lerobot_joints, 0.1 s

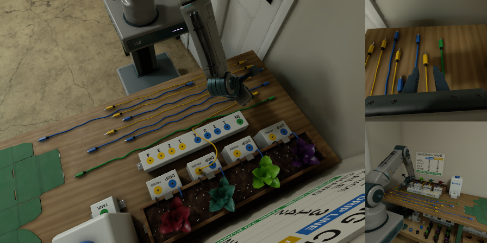R joints -5 50 4 90 58 52 52, 617 230 55, -3 70 -71, 100 5 1, 28. Torso joints 457. Camera 891 -186 714, -37 18 -91, 43 90 0
{"j1.pos": -4.7, "j2.pos": 50.4, "j3.pos": 3.9, "j4.pos": 90.4, "j5.pos": 57.5, "j6.pos": 51.9, "j7.pos": 51.9, "grip.pos": 26, "t1.pos": 457.1}

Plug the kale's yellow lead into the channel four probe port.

{"j1.pos": -4.7, "j2.pos": 50.9, "j3.pos": 4.1, "j4.pos": 90.4, "j5.pos": 57.7, "j6.pos": 51.5, "j7.pos": 51.5, "grip.pos": 26, "t1.pos": 457.1}
